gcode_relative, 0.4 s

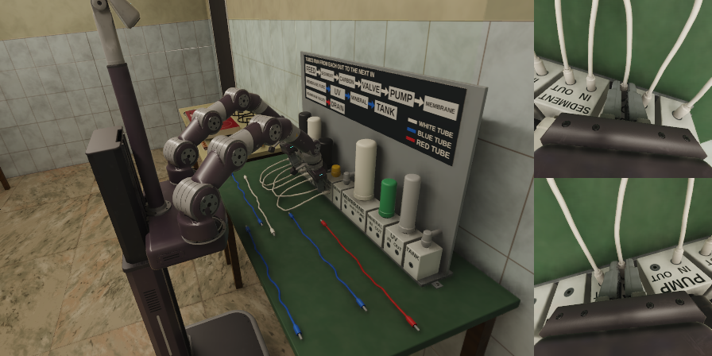R 578 93 59, 26 16 -95, 0 99 17, 13. L 579 345 59, 26 -19 -95, 0 98 -19, 13. Base. Camera 3 -1020 759, 26 85 -46, 94 -34 -9

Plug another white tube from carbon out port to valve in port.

T1 G91 G1 X2.9 Y-0.2 Z-0.4 A0.1 B0.0 C-0.2 S0.0
T2 G91 G1 X2.1 Y-0.9 Z-0.3 A0.0 B0.0 C0.0 S0.4
